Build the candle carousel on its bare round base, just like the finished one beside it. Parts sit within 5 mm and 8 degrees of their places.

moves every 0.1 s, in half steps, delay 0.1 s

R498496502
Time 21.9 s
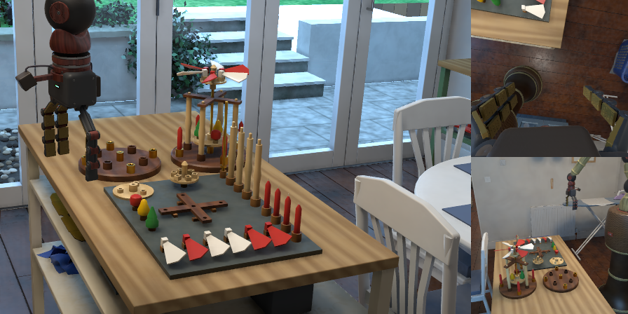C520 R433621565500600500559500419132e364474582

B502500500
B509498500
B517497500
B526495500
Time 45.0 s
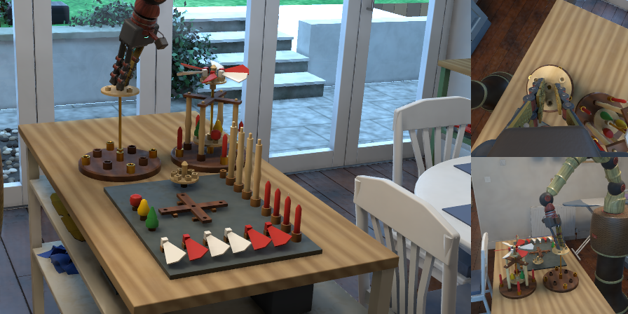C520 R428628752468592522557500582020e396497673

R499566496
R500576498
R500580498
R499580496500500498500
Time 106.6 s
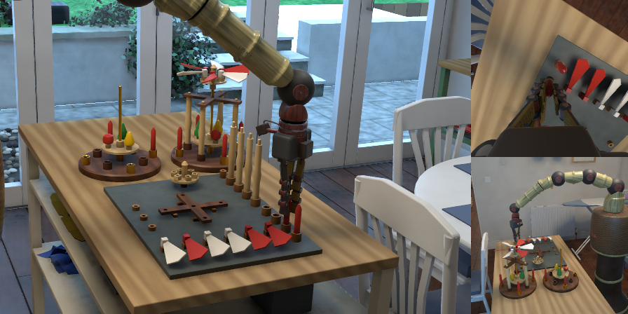C520 R537671653501600500443500418012e448546633

R498474500
R496454501
R486438509500498500500
R469436520500494500500
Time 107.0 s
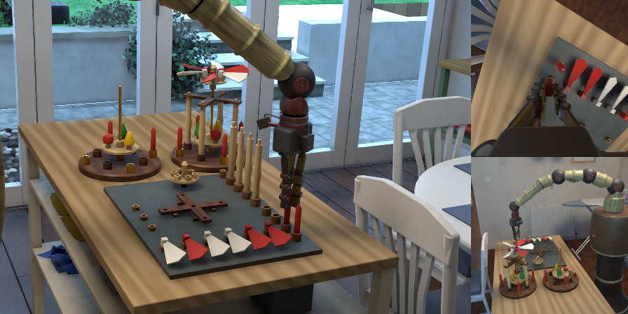C520 R537666653501600500443501418012e447542633

R442440543500488500500
R419446565500482502500
R400456579498478502500
R393464584500476502500
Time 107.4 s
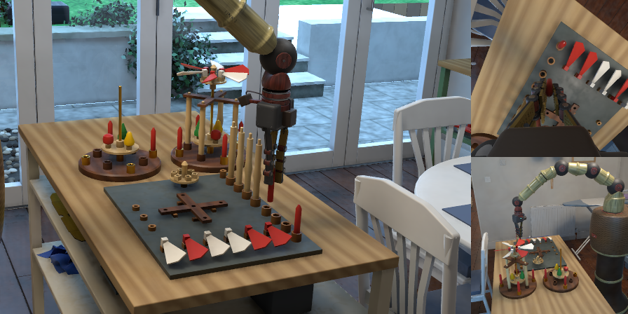C520 R525655662501600500451501413012e441526637

R388472587500476502500
R390476585500474502500
R390482587500474502500
R390484587502474502500
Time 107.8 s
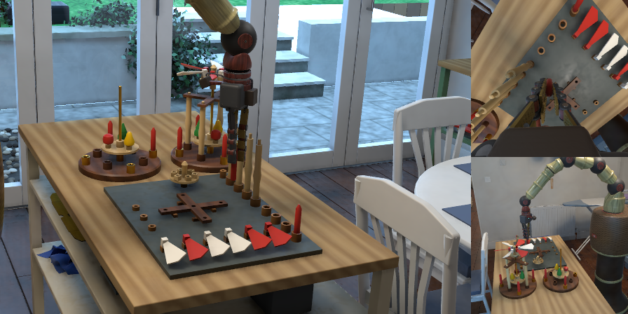C520 R502650679502600499467500406012e430512647

R390486587502476502500
R390490587502476502500
R388496587500474502500
R390498587500474502500
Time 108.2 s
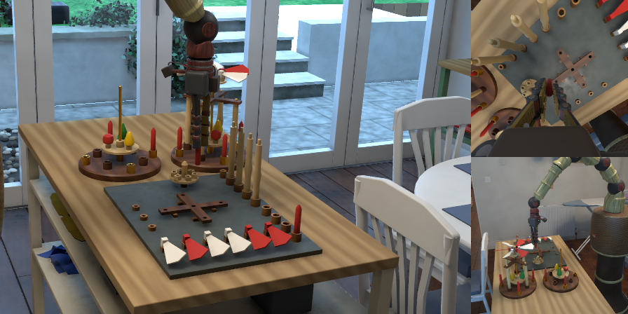C520 R480648697501600500484500401012e418503656

R390500587502474502500
R392504586502476502500
R391510583502476500500
R393516582502476500500
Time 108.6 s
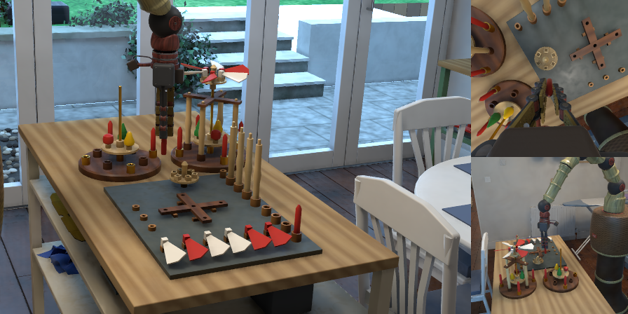C520 R457649715501600499501499400012e407500667

R402524576502476500500
R419532565502480502500
R447542540502488502500
R473540521502494502500
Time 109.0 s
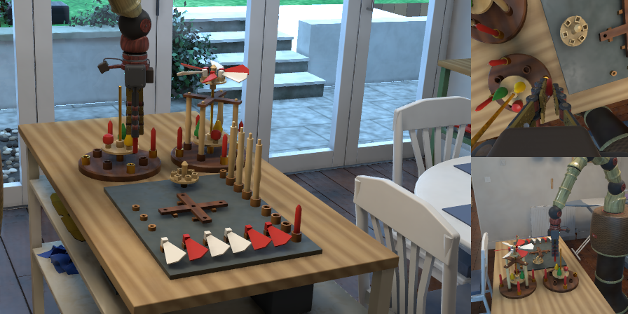C520 R438655729501600499516499401012e397502678

R491526504
hold
R501496496
hold
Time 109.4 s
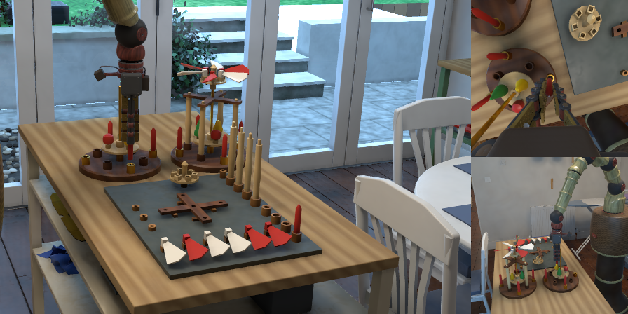C520 R436660731500600500518500402012e397506681

hold
hold
R500498498
R503498495
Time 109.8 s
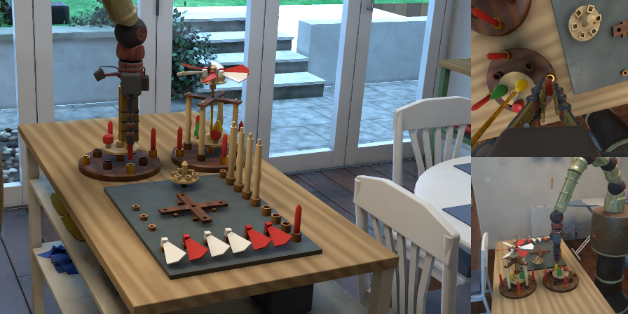C520 R436660731500600500518500402012e397506681

hold
hold
hold
R498504498
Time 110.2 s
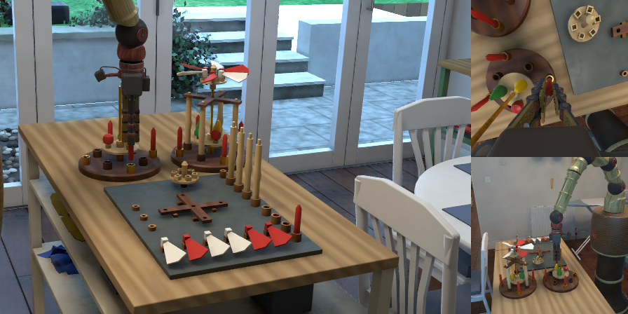C520 R437660731500600500518500402012e398506681

R498512498
R499514496
R500510498
R501508496
